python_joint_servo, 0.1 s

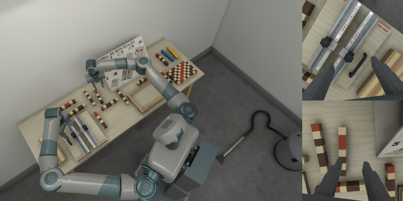R joints 93 25 -90 65 -89 92 75, 757 -195 127, 0 0 -100, -57 -83 0, 44. L joints 105 33 -99 85 -77 90 -105, 674 199 194, -1 0 -100, -39 92 0, 80. Torso joints 698. Base. Camera 10 328 1472, 23 -42 -88, -85 -52 2
right.servo_j([1.622, 0.431, -1.565, 1.137, -1.547, 1.609, 1.307])
right.gripper.move(0.044)
left.servo_j([1.835, 0.570, -1.728, 1.491, -1.346, 1.577, -1.833])
left.gripper.move(0.080)
torso.move(0.698)
base.move(0.000, 0.000, 0.000)

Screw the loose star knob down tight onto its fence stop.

finish()
